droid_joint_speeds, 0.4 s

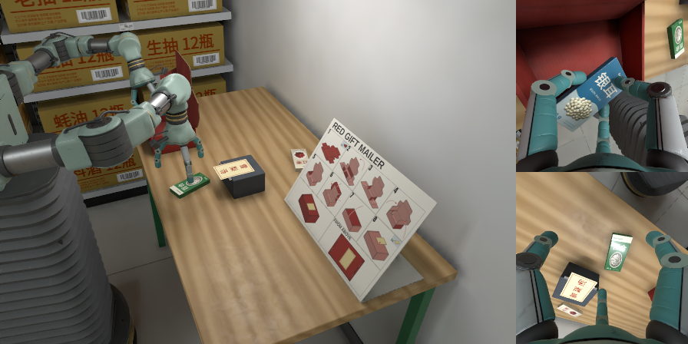R joints 100 12 -96 77 -115 109 107, 553 -25 138, 1 -2 -100, -21 98 -2, 136, tips 0 -76 147, 66 38 147, -65 38 147. L joints 90 79 -85 103 -100 87 -61, 462 399 127, 24 -37 -90, 48 -76 44, 52, tips 0 29 145, 33 -15 146, -33 -14 146. Torso joints 311. Base. Camera 566 -1055 828, 17 80 -58, 98 -20 0

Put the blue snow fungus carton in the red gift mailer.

[0.00, 0.00, 0.00, 0.00, 0.00, 0.00, 0.00, 0.04, 0.000, 0.000, 0.000, 0.000, 0.000, 0.000, 0.000, 0.000, 0.000, -0.02, -0.37, -0.07, -0.42, 0.10, 0.21, -0.81, 0.74, 0.000, 0.000, 0.000, 0.000, 0.000, 0.000, 0.000, 0.000, 0.000, 0.000, 0.000, 0.000, 0.000]
